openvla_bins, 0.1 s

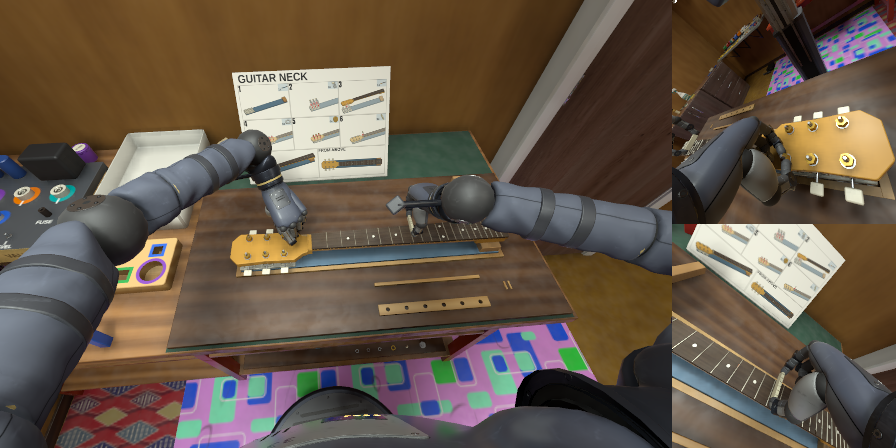R 173 -6 651, -1 59 81, -8 -81 58, 24, tips 15 19 124, 15 72 126, 6 44 63, -10 43 56, -22 42 51. L -120 32 702, 2 60 80, -58 -65 50, 1, tips 20 -34 107, 18 -57 108, 6 -43 66, -10 -40 59, -21 -39 53. Base. Head -9 54. Camera 1493, 0 -59 -81

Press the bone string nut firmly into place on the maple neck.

128 128 128 128 128 128 24 128 128 128 128 128 128 128 128 128 128 128 128 128 128 128 128 128 128 128 138 141 0 128 128 128 128 128 128 128 128 127 128 128 128 128 128 127 128 128 128 128 128
